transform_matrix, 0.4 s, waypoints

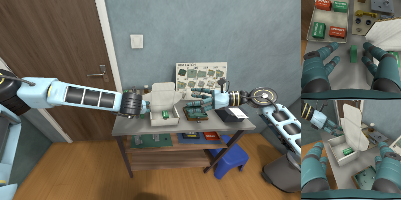R 536 -138 145, 30 89 -34, 95 -32 0, 112, tips 19 -66 131, 19 66 131, -19 66 131, -19 -66 131. L 532 120 63, 69 8 -72, 21 -97 10, 50, tips 19 33 131, 19 -33 131, -19 -34 131, -19 34 131. Base. Camera 139 10 429, 79 10 -61, 13 -99 0
right matrix: 0.107 0.948 0.299 0.536 0.320 -0.318 0.892 -0.138 0.941 0.000 -0.338 0.145; gripper: 0.112; thumb: 0.019 -0.066 0.131; index: 0.019 0.066 0.131; middle: -0.019 0.066 0.131; ring: -0.019 -0.066 0.131
left matrix: 0.690 0.211 0.693 0.532 0.220 -0.972 0.078 0.120 0.690 0.099 -0.717 0.063; gripper: 0.050; thumb: 0.019 0.033 0.131; index: 0.019 -0.033 0.131; middle: -0.019 -0.034 0.131; ring: -0.019 0.034 0.131
base: 0.000 0.000 0.000

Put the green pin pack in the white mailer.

right matrix: 0.107 0.948 0.299 0.536 0.321 -0.317 0.892 -0.137 0.941 0.000 -0.338 0.145
left matrix: 0.689 0.210 0.694 0.542 0.219 -0.973 0.077 0.134 0.691 0.099 -0.716 0.043; index: 0.019 -0.034 0.131; middle: -0.019 -0.033 0.131
